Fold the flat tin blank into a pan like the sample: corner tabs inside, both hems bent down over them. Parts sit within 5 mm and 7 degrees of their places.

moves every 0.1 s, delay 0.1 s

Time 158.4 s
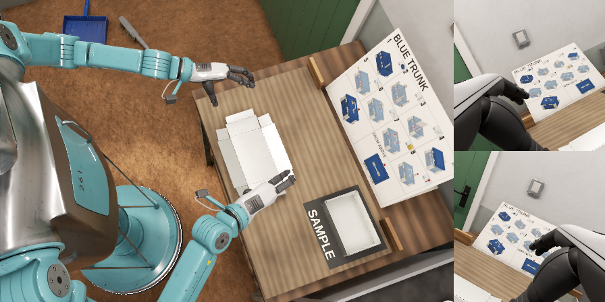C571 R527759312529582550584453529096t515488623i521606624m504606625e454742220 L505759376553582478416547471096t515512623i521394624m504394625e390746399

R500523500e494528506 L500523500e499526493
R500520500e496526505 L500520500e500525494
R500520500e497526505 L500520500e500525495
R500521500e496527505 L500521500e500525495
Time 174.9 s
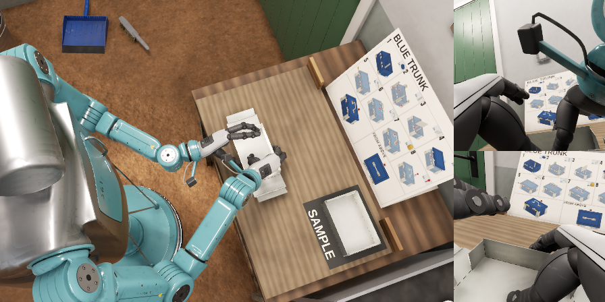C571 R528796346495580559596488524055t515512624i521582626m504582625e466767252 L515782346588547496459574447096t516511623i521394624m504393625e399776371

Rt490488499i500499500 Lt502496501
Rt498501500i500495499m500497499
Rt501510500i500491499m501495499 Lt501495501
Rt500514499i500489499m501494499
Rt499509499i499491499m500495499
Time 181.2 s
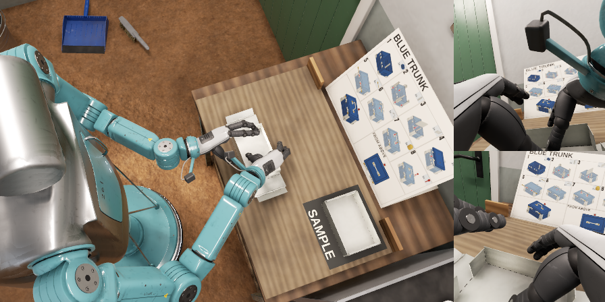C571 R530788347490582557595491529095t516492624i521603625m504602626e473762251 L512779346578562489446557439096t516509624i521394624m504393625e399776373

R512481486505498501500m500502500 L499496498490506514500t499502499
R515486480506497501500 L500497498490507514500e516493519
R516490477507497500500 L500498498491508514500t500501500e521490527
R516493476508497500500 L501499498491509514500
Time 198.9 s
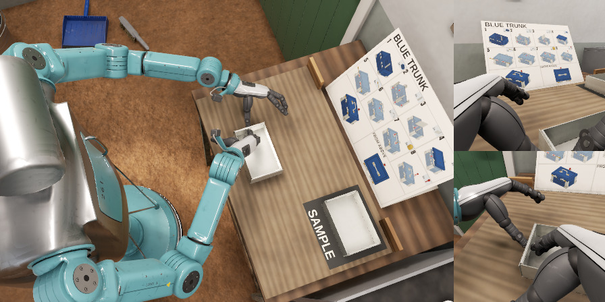C571 R506790357462574556592526528096t515487623i520604625m504607625e472763257 L530788373537569438407524471096t514513622i521395624m504394625e418758404

R505497488i502503499 L498497510
R502499495i500503499 L499499504t500499500
L500500501500500500500t498500500
Ri499501500
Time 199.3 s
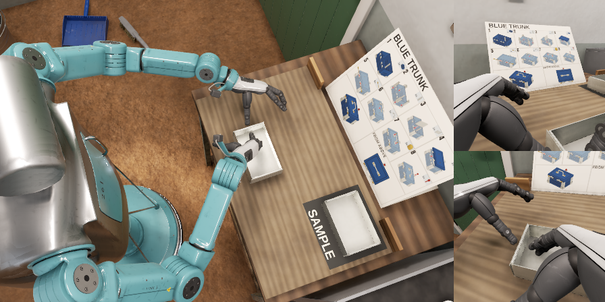C571 R507789354462574555592526529096t515487623i522606624m504607625e472763255 L530787375538569438408524471096t516512623i521395624m504394625e418757405

hold
R500498499 L499499500
R503485493500499500500 L497493502
R506472485 L494486504500499500500
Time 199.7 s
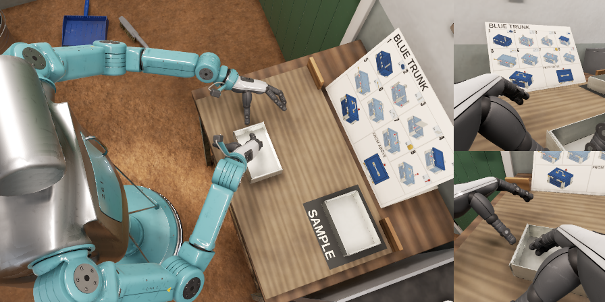C571 R508785352461574555592526529096t515487623i521606624m504607625e473762254 L529785376538569438408524471096t516512623i521395624m504394625e417757406

R512467476501498498500 L491481505501498501500
R517470470502498496500 L489479505
R523477465503499494500 L487479505500499502500e490495512
R527483463503499492500 L486480505500499504500e491494512
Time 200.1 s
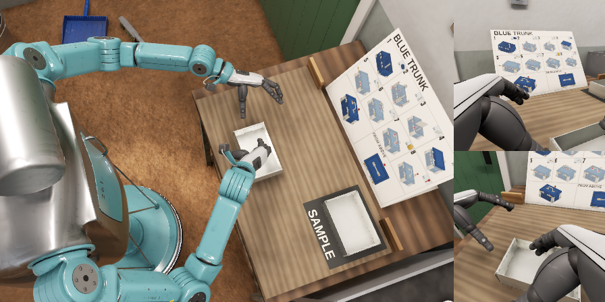C571 R516774339466575557593519532096t515487623i521606624m504607625e477759244 L524776378538570439408522469096t516512623i521395624m504394625e413756410

R530489462504499491500 L485483504500499506500e492494511
R531492461505500490500 L484486504499499508500
R531494461505501490500 L484488503498500508500
R530494463504500490500 L485490503499500508500
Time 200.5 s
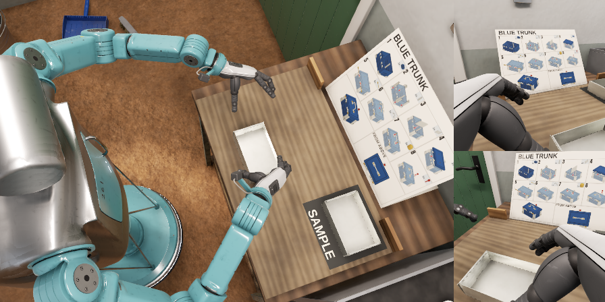C571 R527770325475575561594505533096t515487623i521606624m504607625e476756230 L518771379532573439406513467096t516512623i521395624m504394625e409754414

R525496469503500492500 L488493502499500507500
R520497476503500494500 L491494502499500506500
R511498487 L495497501
L498499501
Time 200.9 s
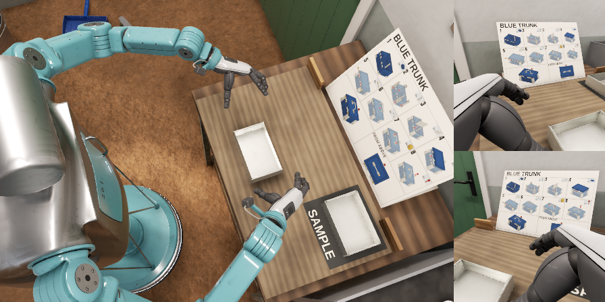C571 R536769315481574564594495533096t515487623i521606624m504607625e475753223 L514769380526574438406505467096t516512623i521395624m504394625e409752417

R500500500
hold
hold
hold
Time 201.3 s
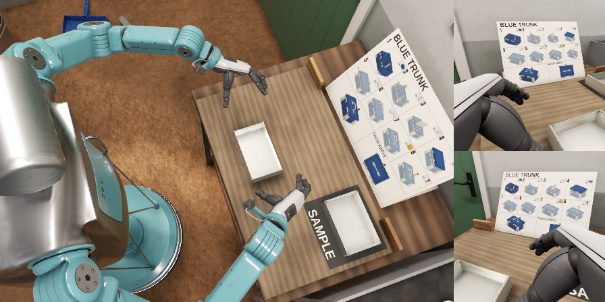C571 R536769315481574564594495533096t515487623i521606624m504607625e475753223 L514769380526574438406505467096t516512623i521395624m504394625e408752417

hold
hold
hold
hold
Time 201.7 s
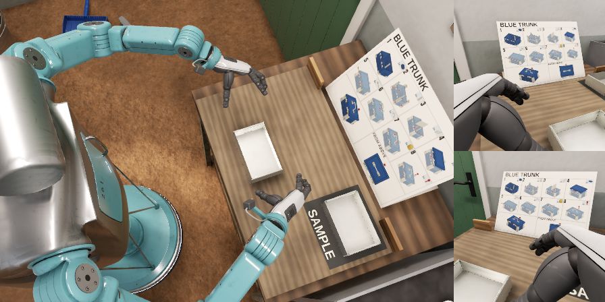C571 R536769315481574564594495533096t515487623i521606624m504607625e475753223 L514769380526574438406505467096t516512623i521395624m504394625e408752417

hold
hold
hold
hold
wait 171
done
